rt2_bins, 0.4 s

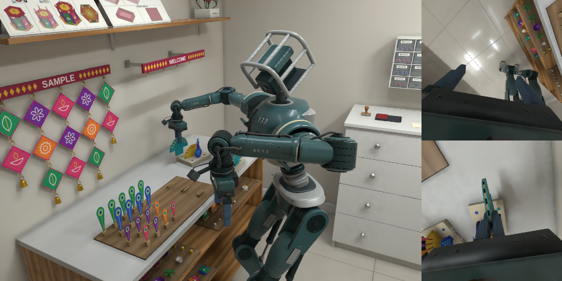R 399 -608 906, 1 1 -100, 63 -78 0, 6. L 362 408 1081, 0 0 -100, 0 -100 0, 110. Base. Camera 534 1223 1632, -16 -91 -37, -98 19 -3

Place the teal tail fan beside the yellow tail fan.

0 88 82 115 129 128 123 254 128 128 128 128 128 128 0 128 128 128
